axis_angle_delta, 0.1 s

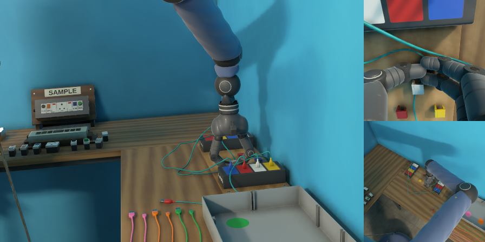R 826 -117 17, 1 -1 -100, -97 26 -1, 0, tips 0 -8 159, 15 3 160, -15 5 161. Base. Camera 340 -1481 537, 23 94 -24, 97 -25 -6

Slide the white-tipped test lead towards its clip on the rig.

position: 0.1 -0.1 0.5; thumb: 0.0 0.4 -0.3; index: 0.0 -0.3 -0.1; middle: 0.0 -0.4 -0.2
base: 0.0 0.0 0.0
